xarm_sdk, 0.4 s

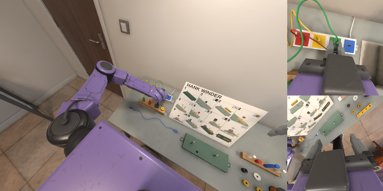R 378 -330 385, 0 0 -100, -48 -88 0, 94. L 590 152 55, 65 2 -76, 4 -100 0, 15. Base. Camera 108 38 712, 48 30 -82, 53 -85 0
right.set_servo_cartesian([378.2, -330.1, 384.8, -179.9, -0.1, -28.9])
right.set_gripper_position(850)
left.set_servo_cartesian([590.2, 152.0, 54.7, -179.8, -40.3, 1.9])
left.set_gripper_position(134)
base.move(0.0, 0.0, 0.0)

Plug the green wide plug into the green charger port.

right.set_servo_cartesian([380.5, -329.8, 384.0, -180.0, 0.0, -28.9])
left.set_servo_cartesian([590.5, 152.0, 39.8, -179.9, -39.4, 2.0])
left.set_gripper_position(2)
